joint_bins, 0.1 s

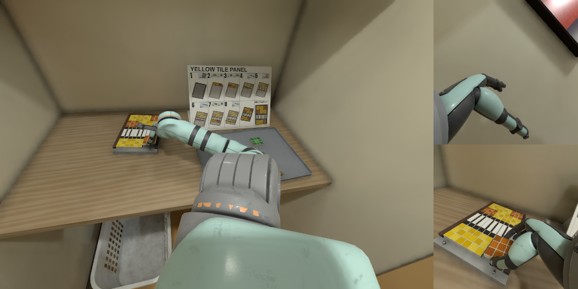R joints -12 50 23 106 47 -73 103, 400 -593 893, 49 14 -86, 30 -96 1, 29, tips 14 11 105, 13 68 106, 5 38 53. L joints -31 21 -2 129 35 20 57, 348 285 990, 79 -60 17, -55 -80 -25, 81, tips 13 10 103, 18 -89 104, 3 -89 105. Torso joints 268. Base. Head -78 41. Camera 59 -84 1402, 9 -74 -67, -97 -21 10

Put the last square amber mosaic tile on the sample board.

128 126 127 127 126 130 128 46 128 128 128 128 128 128 128 128 128 128 128 128 128 128 128 128 255 128 128 128 128 128 128 128 128 128 128 128 128 128 128 128
